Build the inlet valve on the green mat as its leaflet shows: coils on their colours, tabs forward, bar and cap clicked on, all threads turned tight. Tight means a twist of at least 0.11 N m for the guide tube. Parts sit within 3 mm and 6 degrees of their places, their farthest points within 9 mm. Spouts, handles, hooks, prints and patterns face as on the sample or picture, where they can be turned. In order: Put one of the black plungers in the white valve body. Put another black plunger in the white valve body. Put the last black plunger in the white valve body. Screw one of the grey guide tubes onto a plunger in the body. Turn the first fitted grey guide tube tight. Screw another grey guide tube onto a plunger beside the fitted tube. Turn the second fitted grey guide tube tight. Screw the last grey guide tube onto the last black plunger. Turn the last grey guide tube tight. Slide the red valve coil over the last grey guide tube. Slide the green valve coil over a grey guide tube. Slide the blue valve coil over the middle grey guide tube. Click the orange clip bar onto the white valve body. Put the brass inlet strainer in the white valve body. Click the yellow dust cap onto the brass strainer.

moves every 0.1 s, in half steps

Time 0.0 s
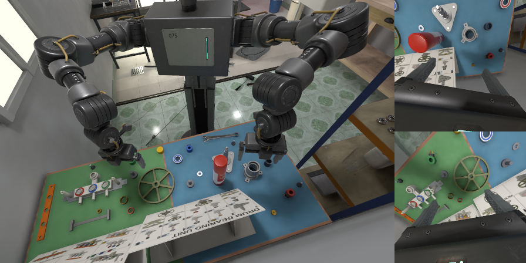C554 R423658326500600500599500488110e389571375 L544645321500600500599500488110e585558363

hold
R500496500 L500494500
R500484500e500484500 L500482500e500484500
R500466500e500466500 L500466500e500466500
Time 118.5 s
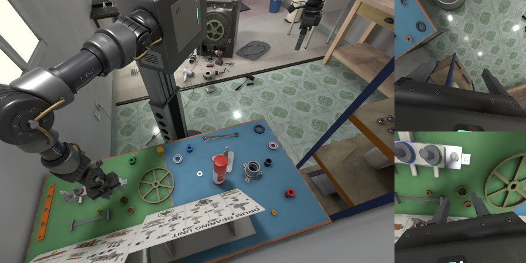C554 R402693308501600500584499555051e407560308 L618619461501600500545499589110e593534513

B552500519
B550500521
B540499516
B525499509
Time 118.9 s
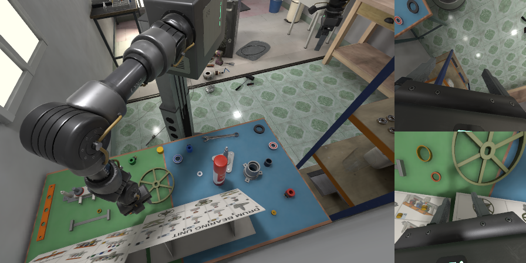C554 R433693295499600500580501560051e437560295 L640621462499600501539500592110e607534514

hold
hold
hold
hold
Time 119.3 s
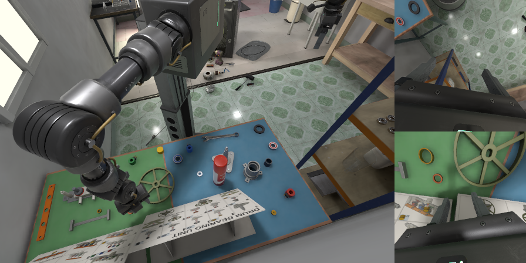C554 R429693296501600500580500560051e439560295 L636619462501600500539499592110e609534513

hold
hold
hold
hold
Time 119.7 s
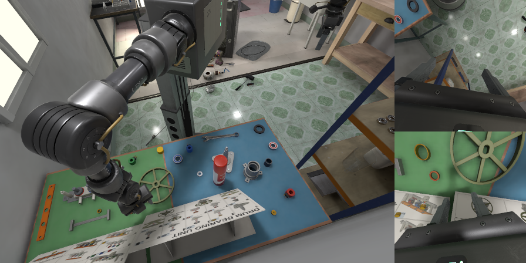C554 R433693295500600500580500560051e440560295 L639620462500600500539500592110e609534514

hold
hold
R509498500 B500500500
R524494502
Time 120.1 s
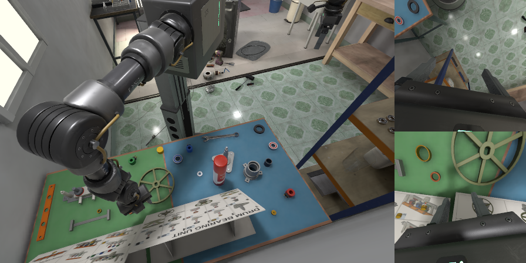C554 R432693295500600500580500560051e440560295 L638620462500600500539500592110e609534514

R544488503
R558484506
R581478510
R601472511
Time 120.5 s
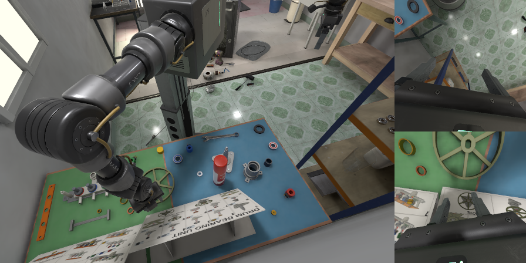C554 R447689297500600500580500560051e441557294 L638620462500600500539500592110e609534514

R619468512500496500500
R625468513500490500500
R625470513500480500500
R620470513502470501500
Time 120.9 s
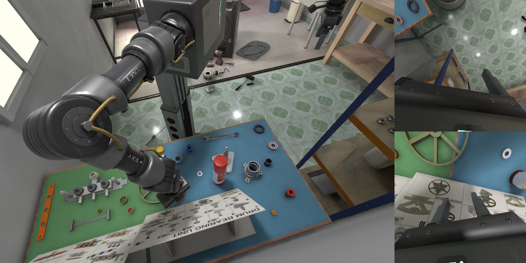C554 R472682299500600500573500568051e443557294 L638620462500600500539500592110e609534514

R618472513502460501500
R611474512500454500500
R603474510500452500500
R594476507500454500500
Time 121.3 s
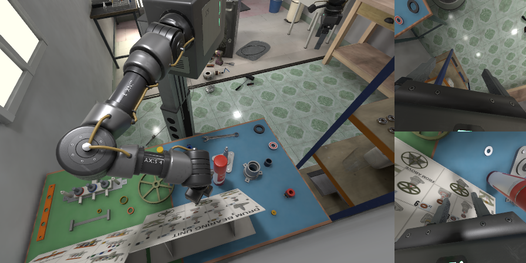C554 R495677302501600500548500588051e440578294 L638620462500600500539500592110e609534514

R585480507500458500500e549616506
R572486509499464502500e564548491
R562488508499470502500e566502483
R558486506500472500500e563488484
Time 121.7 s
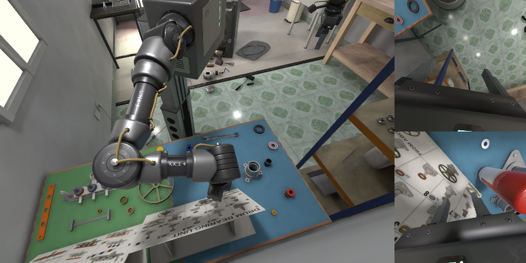C554 R509674303500600500525500597051e451592294 L638620462500600500539500592110e609534514

R562484506500468500500e568482484
R569482507500464500500e576482486
R576482507500462500500e581482489
R588480509500458500500e590484494
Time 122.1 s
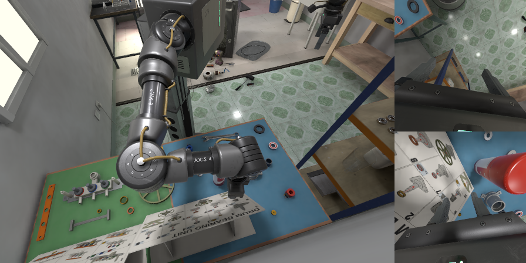C554 R524670304500600500499500600051e466589291 L638620462500600500539499592110e609534514

R603476510500450500500e606478498
R611474512500450500500e612472503
R614476511500452500500e612468510
R616476512500458500500e615460519
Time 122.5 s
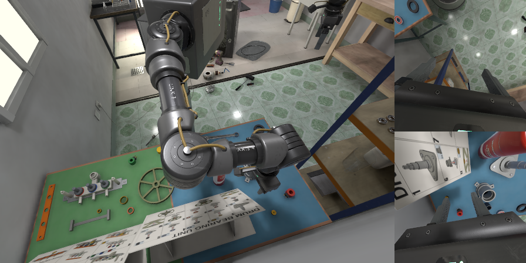C554 R547665307499600501464499593051e488583291 L638620462500600500539500592110e609534514

R622476513498466499500e625446529
R627478514498478499500e626434540
R628480515500488500500e629434551
R625482513e622446564
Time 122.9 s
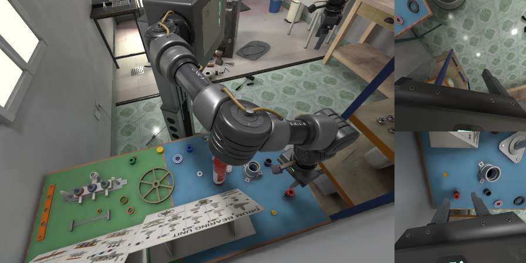C554 R573661309499600501451499587051e515571300 L638620462500600501539499592110e609534514

R614488511498498499500e607472567
R595504510
R569528507
R536558501
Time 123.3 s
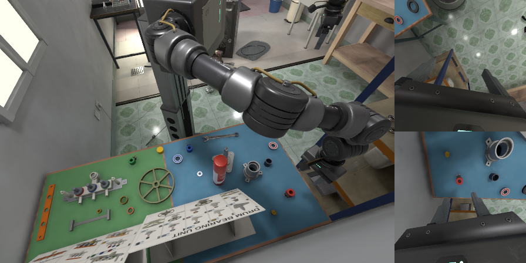C554 R592663311499600500450500587051e534569313 L638620462500600500539500592110e609534514

R512586499
R498608499
R497618501
R497610501
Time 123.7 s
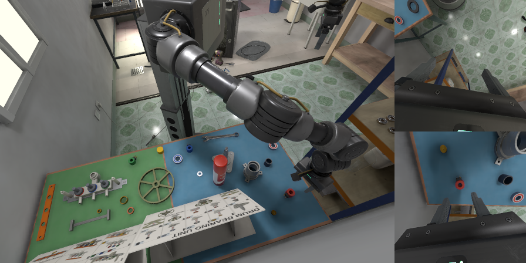C554 R592685311499600500451499587051e539584319 L638620462500600500539500592110e609534514

R497594501
R497572501
R498554499
R498532499
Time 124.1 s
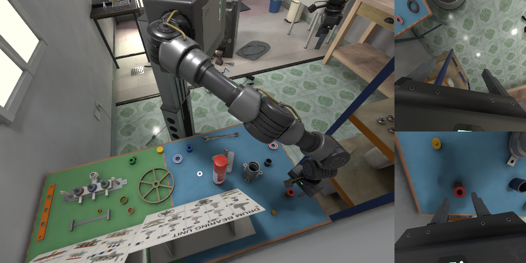C554 R592699311499600500451500587051e542596327 L638620462500600500539500592110e609534514

R500514500
R500504500
hold
hold
hold
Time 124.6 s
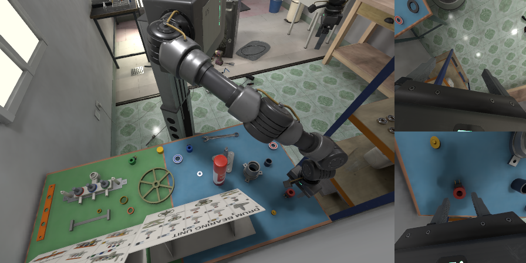C554 R592700311500600500451500587051e542598328 L638620462500600500539500592110e609534514

R499508497500502500500
R497520496500506500500
R496536498
R500546500500504500500
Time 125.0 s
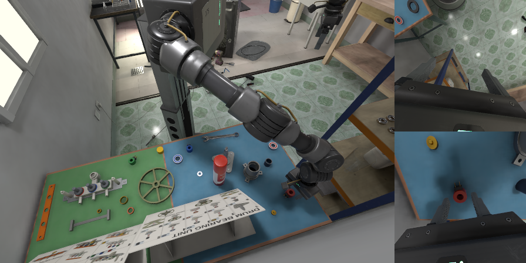C554 R591706311500600500453500588051e543602331 L638620462500600500539500592110e609534514

R500542500e510542541
R502528501501502498460e504530527
R501514498499500497460e501518514
R500506500498500499460e501508512
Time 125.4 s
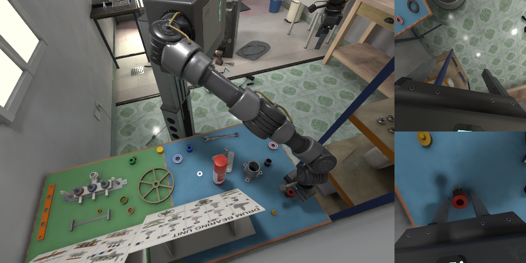C554 R592711311500600500454500589041e544609338 L638620462500600500539500592110e609534514

R498502499500500500460e501502503
R500500500500500500466
hold
hold
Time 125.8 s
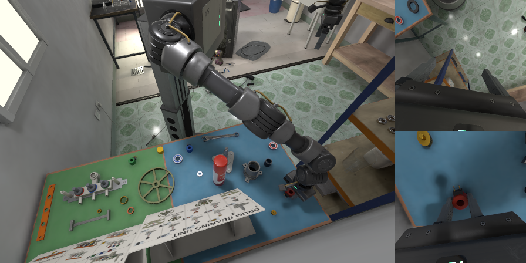C554 R592711311500600500454500589033e544609338 L638620462500600500539500592110e609534514

hold
hold
R498492499
R496482498
R493462496
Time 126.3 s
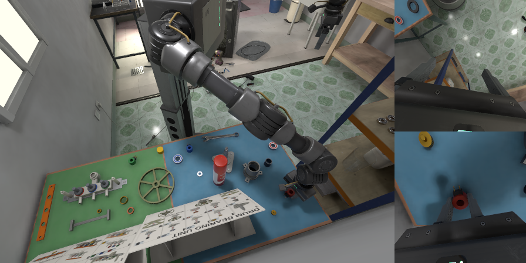C554 R591710311500600500454500589033e544607335 L638620462500600500539500592110e609534514

R484446496
R472422492
R458408489
R447398485502506501500
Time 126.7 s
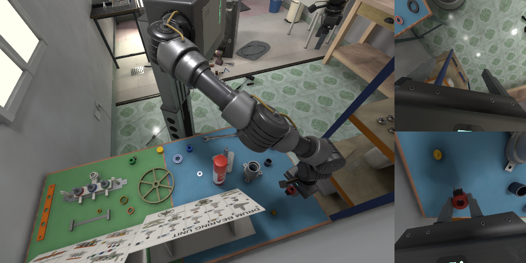C554 R586695309501600499454501589033e534593317 L638620462500600500539500592110e609534514

R440398486502516501500
R438400485502528501500e430432433
R440408486502536501500
R447422485501540503500
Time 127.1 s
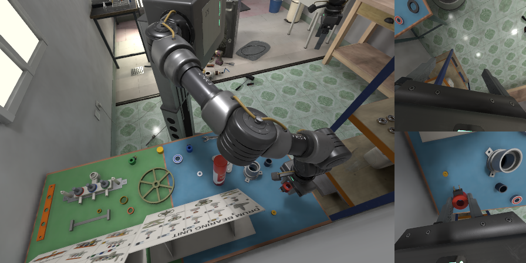C554 R574675306501600500470501595033e519580302 L638620462500600500539500592110e609534514

R457436488501538503500e458454473
R468456492502530501500e474456481
R478472495502522501500e479470489
R488486498502514501500e489484494
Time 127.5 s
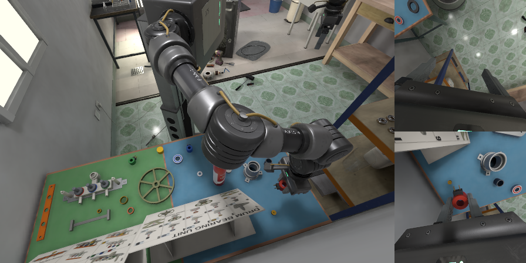C554 R567664304501600500491500600033e511572298 L638620462500600500539500592110e609534514

R494492499e497486496
hold
hold
hold
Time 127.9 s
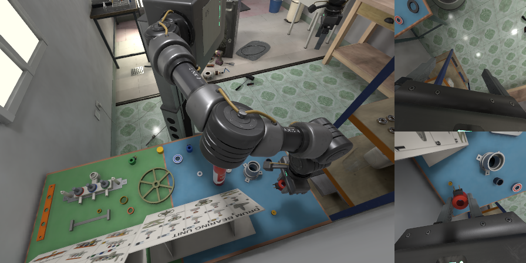C554 R566663304500600501494499600033e511570298 L638620462500600500539500592110e609534514

hold
B499500501
B491500509
B477500524
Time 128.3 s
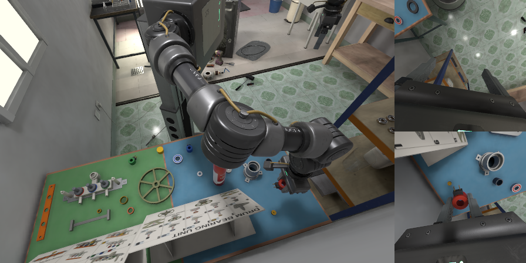C554 R567664305500600501493499600033e511570298 L636620465500600501538499593110e607534515

R497496505 L494498506 B462499540
L485494515 B451498552
R488488514496500498500 B444497559
L483492514 B444497557
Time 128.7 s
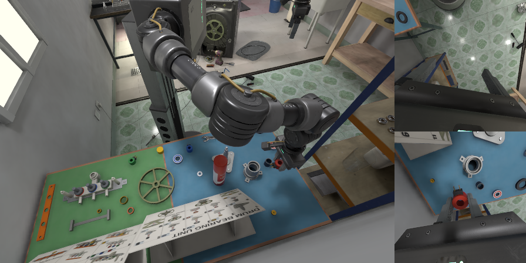C554 R568664329500600500477500597033e514570310 L612620497500600500523500597110e579534539

B450498549
L503500490 B463499536
B479499521
R516514488 L522510485 B493500506
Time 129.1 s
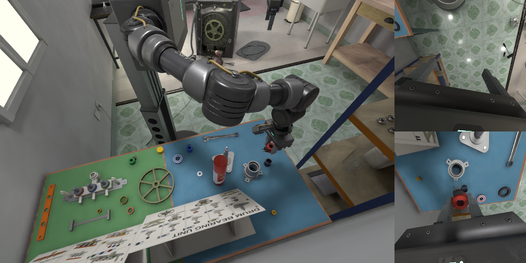C554 R565663342501600500468501595033e515570321 L592619514501600500513500599110e552534555

L517508493 B500500490
R503500499 B501500478
R494496499 L495496502 B500500466
L488494496 B500500456
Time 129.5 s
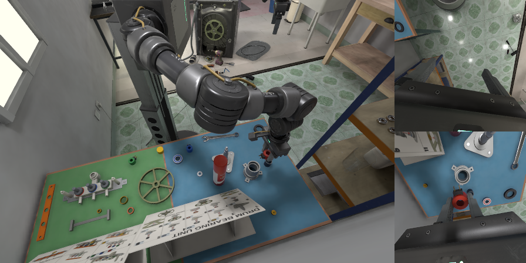C554 R557663333500600500475500597033e507570317 L598620503500600500521500598110e557534549

B500500446
R498502495 B500500438
R502504496502502501500 L505502496 B500500431
B500500426
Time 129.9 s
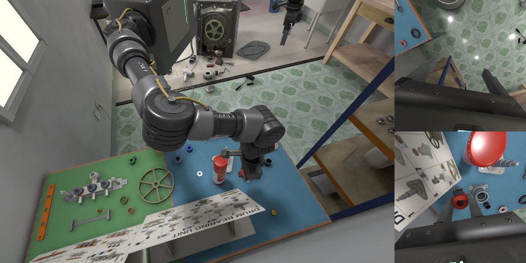C554 R531664313500600500495500600033e480570308 L603620472500600501539500592110e571534527

B500500421
R495496502 B500500420
L496496500 B500500420
B500500421
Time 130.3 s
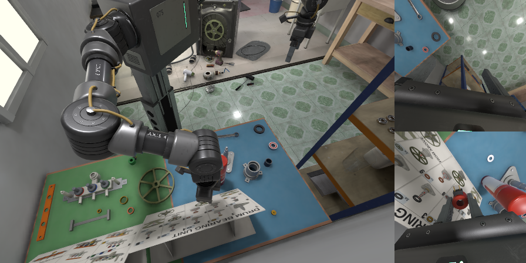C554 R493664297500600500519500598033e443570304 L600620434500600500559500581110e583534495

B500500426
B500500431
B500500438
B500500447
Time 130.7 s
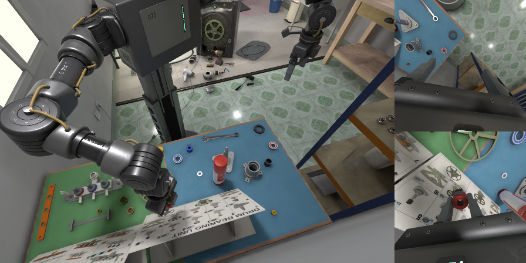C554 R461664291500600500538499593033e411570308 L593620404500600501574499567110e588534466

R501498503 B500500457
R504498502 L501500503 B500500468
L504502505 B500500479
R506498501499498502500 B500500491
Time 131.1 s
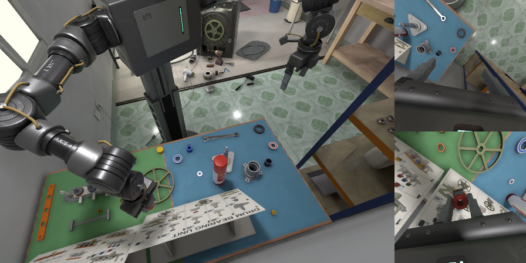C554 R446664290500600500545499589033e396570312 L587620392500600501579499561110e588534452

hold
L503500504
hold
hold
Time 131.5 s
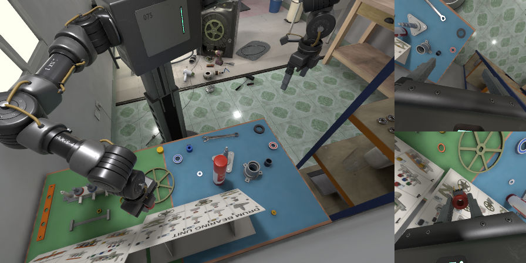C554 R447663290500600500545500590033e396570312 L588620392500600500579500561110e588534451

hold
hold
hold
hold
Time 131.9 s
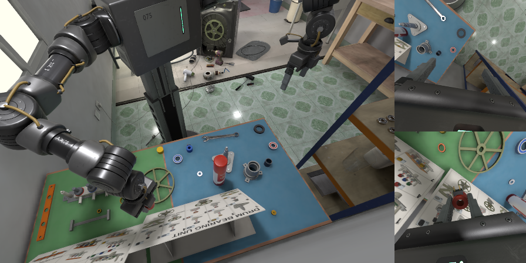C554 R447664290500600500545500590033e396570312 L587620392500600500579500561110e588534452

R494500503
R481502506
R460504510
R440508515
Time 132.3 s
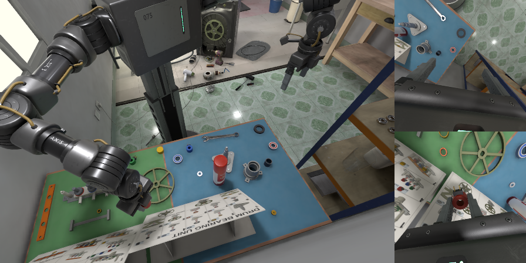C554 R442664292500600500545500590033e392570313 L588620392500600500579500561110e588534452

R415512523500502500500
R399514527500506500500
R388516531500516500500
R384518531500528500500
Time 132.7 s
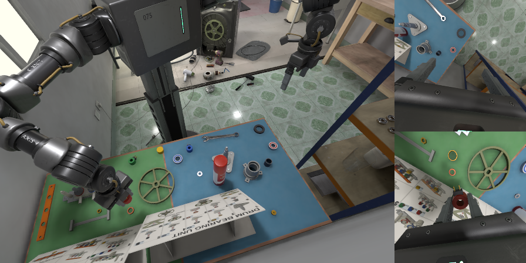C554 R420668297500600500552500586033e373572317 L587620392500600500579500561110e588534452

R385518532502538501500
R388518531502546501500e407504546
R392518528500550500500e412502550
R395520530500550500500e417500553
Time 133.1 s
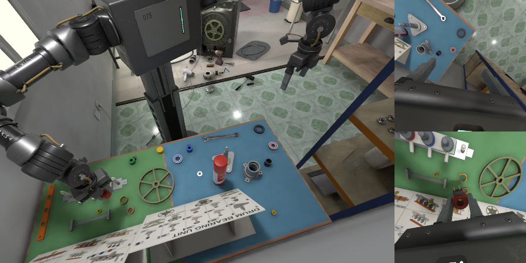C554 R397672303500600500577500564033e353573327 L587620392500600500579500561110e588534452

R391522530500550500500
R392522528500550500500
R388524531500546500500
R385526532500540500500
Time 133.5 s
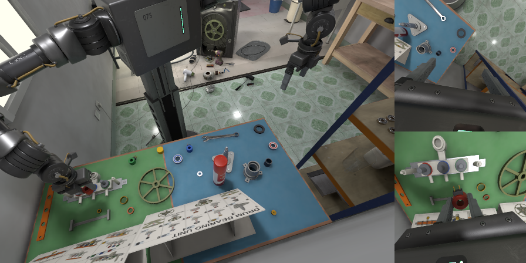C554 R375677309500600500594500535033e337574339 L587620392500600500579500561110e588534452

R383530532500528500500
R385534532500514500500
R397538526499506502500
R415538523
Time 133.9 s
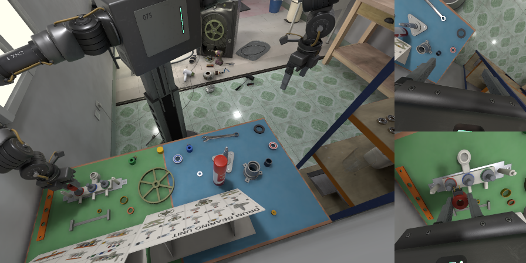C554 R352684315500600500597500525033e327573351 L587620392500600500579500561110e588534452

R444536515
R467530510
R487520502
R497510501
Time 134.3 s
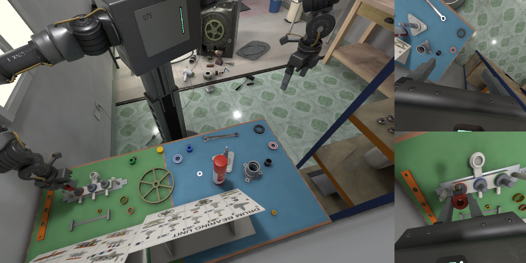C554 R346690317499600500597500525033e326573352 L587620392500600500579500561110e588534452

R502504501
hold
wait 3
R500500500
R501502498
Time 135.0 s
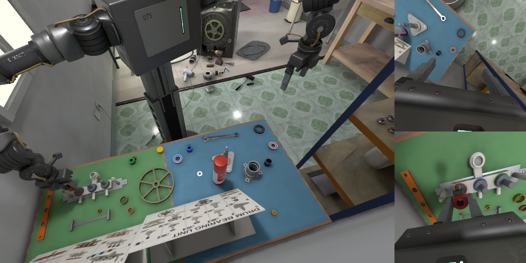C554 R346690317499600500597501525033e326573352 L587620392500600500579500561110e588534452

R501504498498498499500
R500508500
R499510502500500500500
R500512500
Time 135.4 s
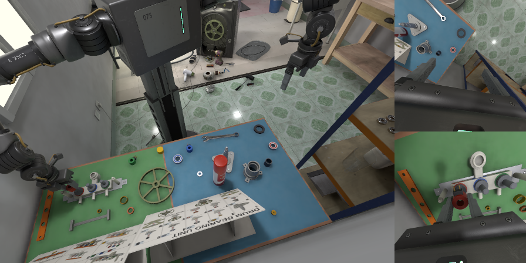C554 R346692317500600499597500526033e327574351 L587620392500600500579500561110e588534452

R500512500
R499510502
R500510500
R500510500
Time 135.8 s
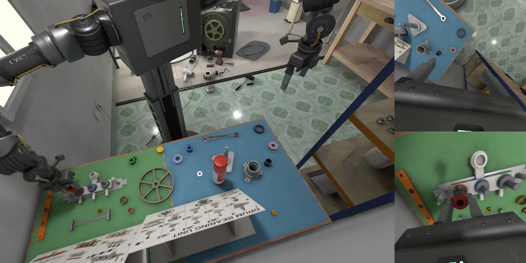C554 R346695317500600500597500525033e328574349 L587620392500600500579500561110e588534452

R500510500
R500510500
R499512502
R500512500
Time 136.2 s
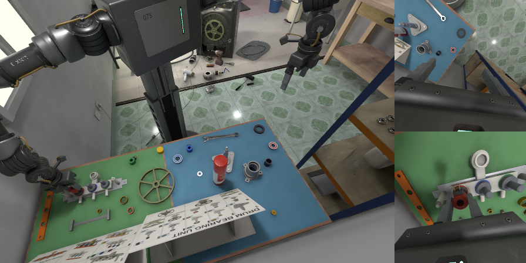C554 R346697317500600500597500525033e330575347 L587620392500600500579500561110e588534452

R500510500
R502510501
R501510503
R500512500
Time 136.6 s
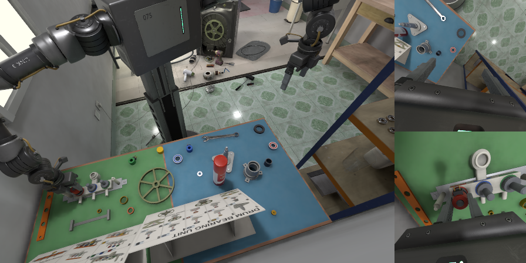C554 R346699317500600500597500525033e331576346 L587620392500600500579500561110e588534452

R500508500
R500504500
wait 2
R500500500500500500510
R500500500500500500508
hold
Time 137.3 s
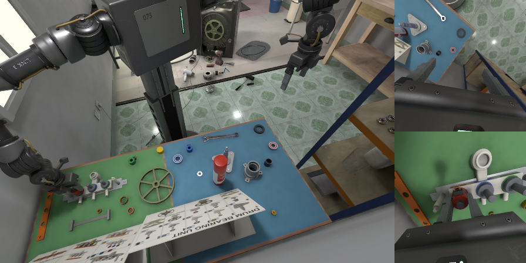C554 R346701317500600500597500525033e332577345 L587620392500600500579500561110e588534452

hold
hold
hold
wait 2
R500496500
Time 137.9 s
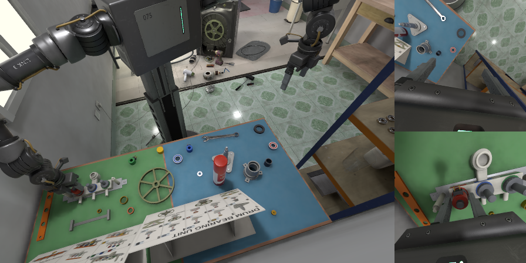C554 R346701317500600500597500525041e332577345 L587620392500600500579500561110e588534452

R500488500
R500472500
R501452503500498500500
R510438507500488500510
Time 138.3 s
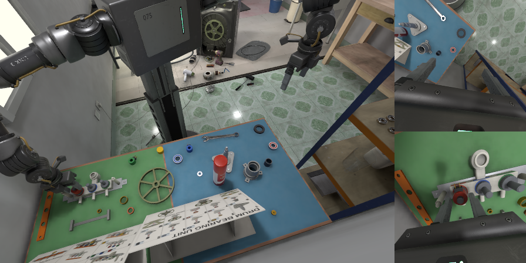C554 R346695317500600500597500526041e329575349 L587620392500600500579500561110e588534452

R522432519500472500500e470472538 Le500500500
R535436528500456500500
R546450536502440501500
R560464541501428498500
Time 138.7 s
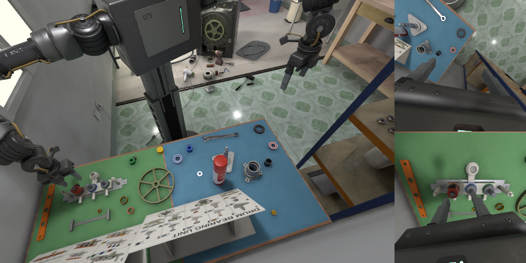C554 R352682322500600499585501553051e324570356 L587620392500600500579500561110e588534451

R562480545501422498500
R563492548500418500500
R565500548502418501500
R565506548502420501500
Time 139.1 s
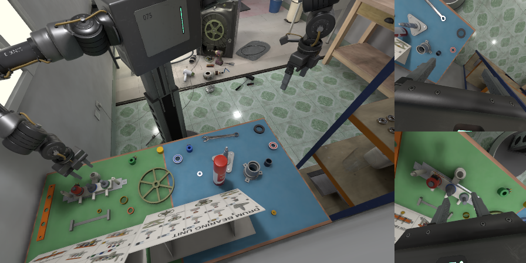C554 R365680332500600500542500591051e325570354 L587620392500600500579500561110e588534452

R564510546500420500500
R563514548500420500500
R563518548500420500500
R561524547500422500500
